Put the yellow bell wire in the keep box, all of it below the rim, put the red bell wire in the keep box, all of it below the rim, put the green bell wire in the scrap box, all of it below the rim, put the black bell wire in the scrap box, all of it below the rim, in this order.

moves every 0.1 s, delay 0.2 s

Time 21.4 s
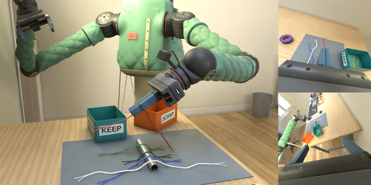C515 R398512529542555428410533472110e337564656 L493552414419553476471501596000e609543532

L473457519
L463472526e485487491
L456486531501500500500e483495493
L453495533501500499500
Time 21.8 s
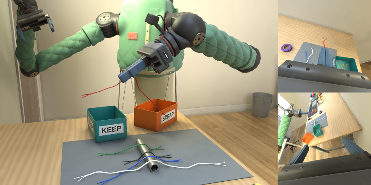C515 R398512529542555428410533472110e337564656 L485533420419554476471501596000e608534529

L452496533
L452496534
L455498532500500499500
L459497529
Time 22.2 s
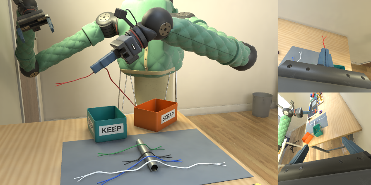C515 R398512528542555428410533472110e338564655 L465531433420555476471500596000e603531527

L465497525
L475497519
L483498513
L492499507
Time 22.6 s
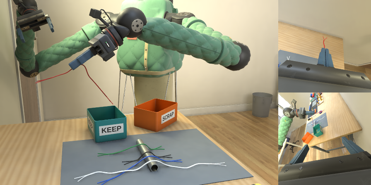C515 R398512529542555428410533472110e337564655 L448530445421556476471500596000e596531525

hold
hold
hold
L501498501
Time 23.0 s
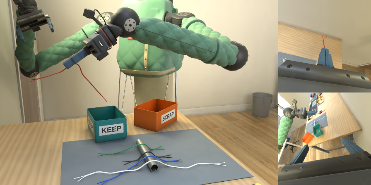C515 R398512529542555428410533472110e337564656 L445530447421556476471500596000e594531524

hold
hold
L501500501500500499500
L503512503
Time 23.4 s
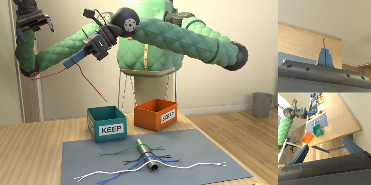C515 R398512529542555428410533472110e337564656 L445530447421556476471500596000e593531524

L505526505501500498500
L506535506501500497500
L507534506501500496500
L516529510502500494500
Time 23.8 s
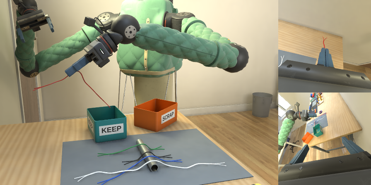C515 R398512529542555428410533472110e337564655 L446538448422558476471500596000e595533525

L525518513503500492500
L533507515503500490500
L535499516504500489500
L536495516504500489500
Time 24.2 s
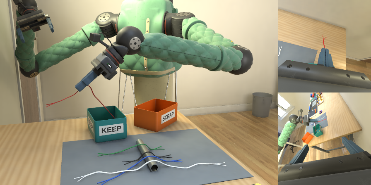C515 R398512529542555428410533472110e337564655 L453549452428566478471500596000e600535527

L537495516504500488500
L537496516504501488500
L536494516504501489500
L536496516504500489500e514485503
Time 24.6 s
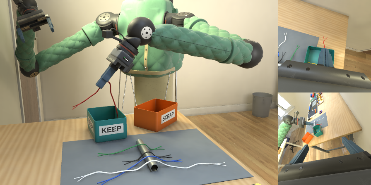C515 R398512529542555428410533472110e337564656 L469548459440578482471500596000e610529529

L534499516503500489500
L523511510502500492500
L509526505502500495500
L497533499
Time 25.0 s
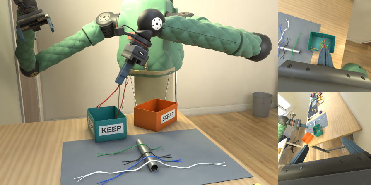C515 R398512529542555428410533472110e338564656 L483548465452587485471501596000e619523531

L488531494
L481526491500500499500
L477522491
L481521492500500499500
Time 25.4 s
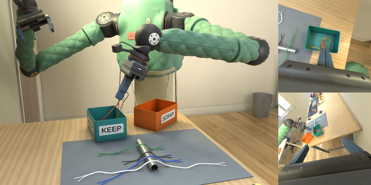C515 R398512528542555428410533472110e338564655 L481561463455588487471500596000e617527531

L488523495500500498500
L493524497
L496524499500500498500
L498522499500500498500
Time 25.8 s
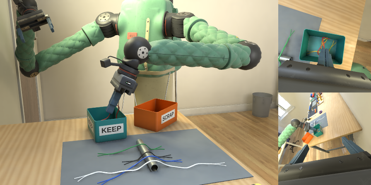C515 R398512529542555428410533472110e338564655 L474572460457590488471500596000e608531528

L498520500500500498500
L499511501
L500502501
hold
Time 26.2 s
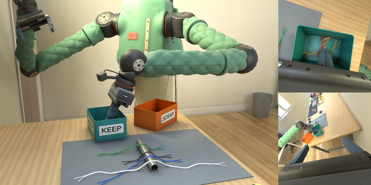C515 R398512529542555428410533472110e337564656 L472581459460591488472500596000e605535528

hold
L501498501500500500520
hold
hold
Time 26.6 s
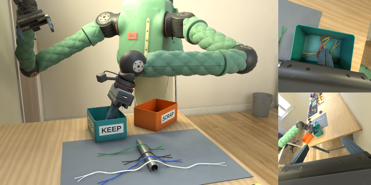C515 R398512529542555428410533472110e337564656 L472581460460591488471500596000e605535528

hold
hold
hold
hold
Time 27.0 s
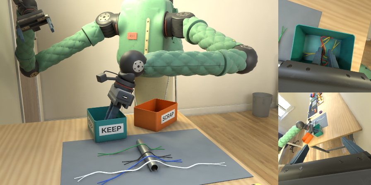C515 R398512529542555428410533472110e337564656 L472581459460591488471500596020e605535528

L501481498499500503500
L503463495499500506500
L510453489498501510500
L517455483497501512500
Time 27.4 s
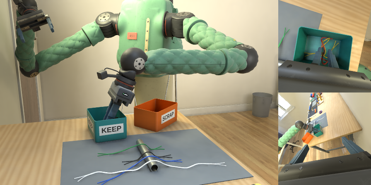C515 R398512528542555428410533472110e338564656 L472577459458590487471500596020e606534528

L526470477496501513500e519500507
L531486473496502513500
L533499473497502512500
L531504475497501511500
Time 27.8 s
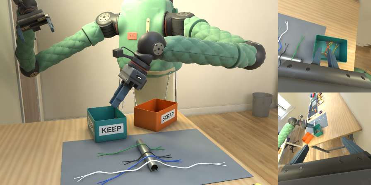C515 R398512529542555428410533472110e337564656 L480562451443581484473500596020e614531530

L527507478497501510500
L527508479497501510500
L523509481497501509500
L522511482498501509500
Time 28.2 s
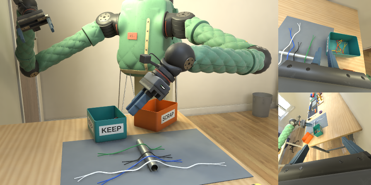C515 R398512528542555428410533472110e337564655 L493564440431570483475500597020e622536536

L521512482498501509500
L521513482498501508500
L519513484498500507500
L516511487498500506500
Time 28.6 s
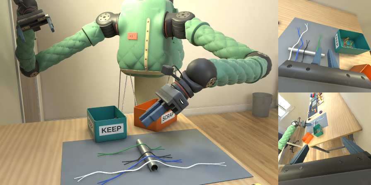C515 R398512528542555428410533472110e337564655 L502569431422560482477499597020e625543539

L509506493498500504500
L503501498
hold
L499497501500500500500
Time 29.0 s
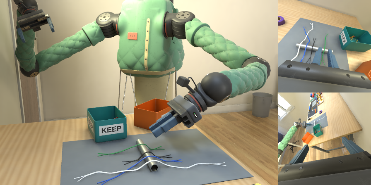C515 R398512528542555428410533472110e337564655 L508574426418554481477500597020e625549541

L498498501
L489501498500501500500
L478504496500502500500
L472506495500503500500
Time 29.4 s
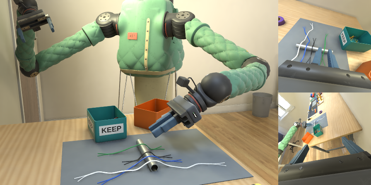C515 R398512529542555428410533472110e337564655 L507574426418554481478500597020e625549541

L474507495
R500498502 L478509496500501499500
L484510498
R500498502 L490510499500501500500
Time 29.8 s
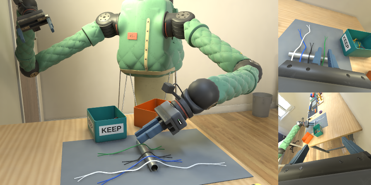C515 R398512528542555428410533472110e338564655 L496578424417554484481499598020e615551537

L494510500
hold
L499501501
hold
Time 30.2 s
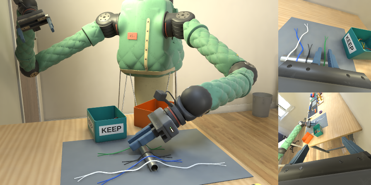C515 R398512529542555428410533472110e337564656 L492583423417554485482499598020e610553536

L500498502499500500480
hold
L500498501
hold
hold
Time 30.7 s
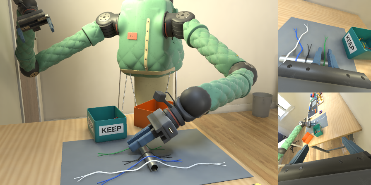C515 R398512529542555428410533472110e337564656 L492583423417554485482500598010e610553536

hold
hold
hold
hold
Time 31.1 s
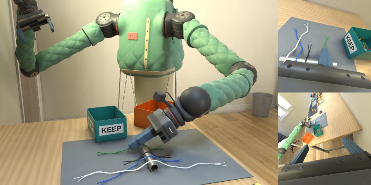C515 R398512528542555428410533472110e337564655 L492583423417554485482500598000e610553536

L500485501
L500471502500499500500
L502458504500498499500
L505455508501498497500
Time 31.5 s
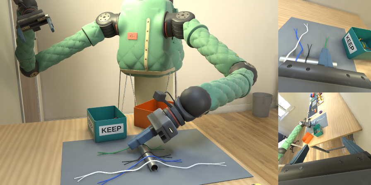C515 R398512528542555428410533472110e337564655 L492581423417554485482500598000e610553536

L508453513501498496500
L510460519501498496500
L514469527501498496500
L517480533501498496500
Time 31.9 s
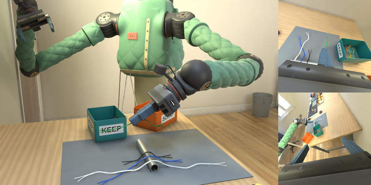C515 R398512529542555428410533472110e337564656 L493564426419557483479500598000e616544535

L520487537501498496500
L522492541502498496500e532488515
L523495542502498496500
L524494545501498495500
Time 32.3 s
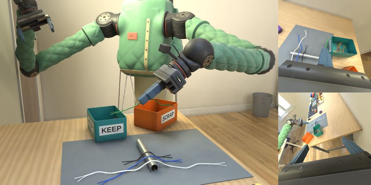C515 R398512529542555428410533472110e337564655 L501554439424562481475500597000e630537540

L524495547501499495500
L525495548502499495500
L526494548502498495500
L525494548502498495500
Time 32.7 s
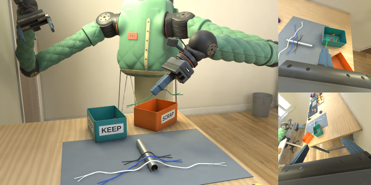C515 R398512529542555428410533472110e337564655 L510552457429567479472500596000e646531549

L523495544502499496500
L519496537502499497500
L514496527501499497500
L509497519
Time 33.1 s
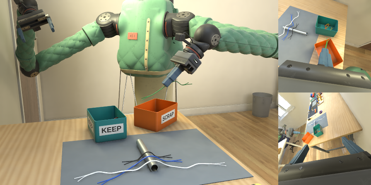C515 R398512529542555428410533472110e338564655 L521551476434572479469500595000e660525560

L504498510
hold
hold
hold
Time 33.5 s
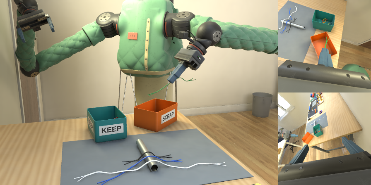C515 R398512528542555428410533472110e338564655 L526550484436574479468500595000e666522566

hold
hold
hold
L498498502
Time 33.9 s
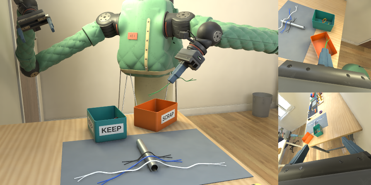C515 R399512528542555428410533472110e338564655 L526550484436574479468500595000e666522566

hold
L498498501
hold
hold
hold
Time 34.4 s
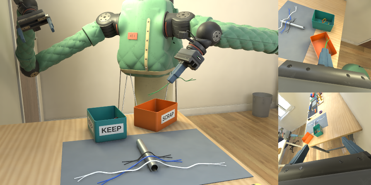C515 R398512528542555428410533472110e338564655 L526550484436574479469500595000e666522565

L496511498501498497500
L491524494502497494500e483509483
L486531491502497493500
L484528491502497493500
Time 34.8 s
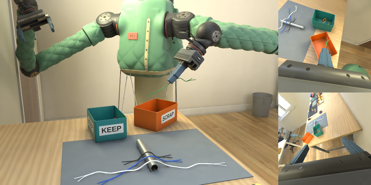C515 R398512529542555428410533472110e338564655 L525552484437575479468500595000e665523564

R499499502 L478518491502498494500
L471507490502499494500
R499498502 L467499490501499495500
L468500491501499495500
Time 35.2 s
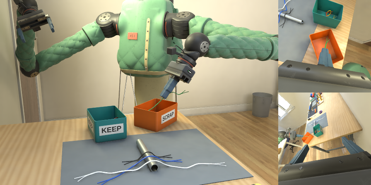C515 R398512528542555428410533472110e338564655 L518564479445581479464500593000e656527556

L483511496501500496500
L496522502501500497500
R501498502 L504527504501500497500
L502525503501500497500e492507496
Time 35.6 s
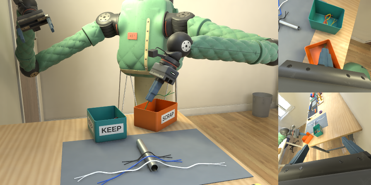C515 R398512528542555428410533472110e338564655 L506566476451585481464500593000e644530547

L501524502501500497500
L500519502501500497500
L500512502
hold
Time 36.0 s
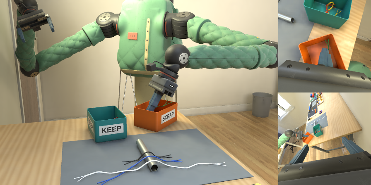C515 R398512529542555428410533472110e337564655 L507577476455588482464500593000e643533547

R500498502
hold
hold
hold
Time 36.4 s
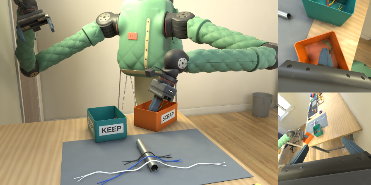C515 R398512528542555428410533472110e338564655 L507581477456588483464500593000e642534547

hold
L501498501
hold
hold
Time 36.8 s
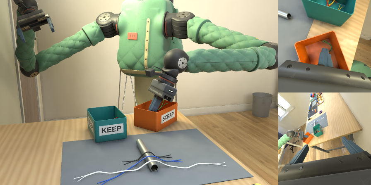C515 R398512528542555428410533472110e338564655 L507581477456588483464500593000e642534547

hold
L497499496
L495499492
L494498491499500501500
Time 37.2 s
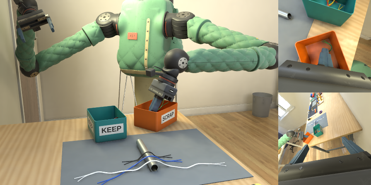C515 R398512529542555428410533472110e338564655 L508581477456588483464500593000e643534547

L494498492
hold
hold
hold
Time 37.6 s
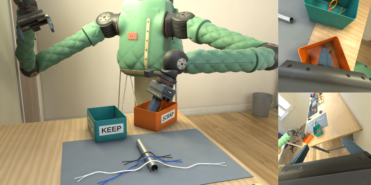C515 R398512528542555428410533472110e338564655 L505581473456588482464500593000e640535545

hold
L500499501500500501515
hold
hold
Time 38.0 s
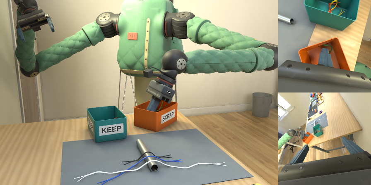C515 R398512529542555428410533472110e337564655 L505581473456588482464500593000e640535545

hold
hold
hold
hold
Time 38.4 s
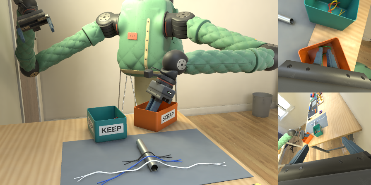C515 R398512529542555428410533472110e337564655 L505581473455588482464500593015e640535545

L503481501499500502500
L507464501498500504500
L511454495497501507500
L511457488497502509500
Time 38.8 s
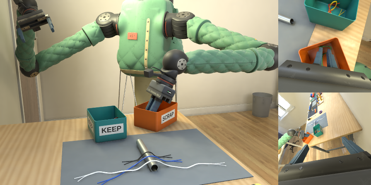C515 R398512528542555428410533472110e337564655 L505579473454587482464500593015e641534546

L511469476497503509500
L509484468497503509500
L508495464497502508500
L508499465498502507500e489508494
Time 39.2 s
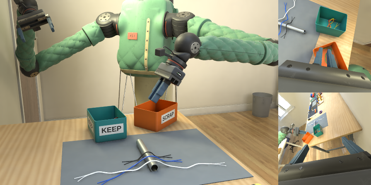C515 R398512529542555428410533472110e337564655 L510562467444580480466500594015e645531548

L508500467498502507500e488507493
L507501470497502506500
L508503470497502506500
L508505470497502506505
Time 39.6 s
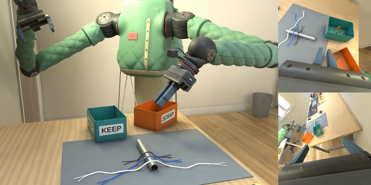C515 R398512528542555428410533472110e338564655 L513562452435573480469499595015e643533547

L508507471498502506500
L507507472498502506500
L508507474498501506500
L508509475498501506500
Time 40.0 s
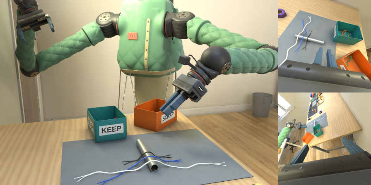C515 R398512529542555428410533472110e337564655 L517565439428567480473499596015e639537546

L509510474497501506500
L508511475497501506500
L508511477498501506500
L506509480499501505500
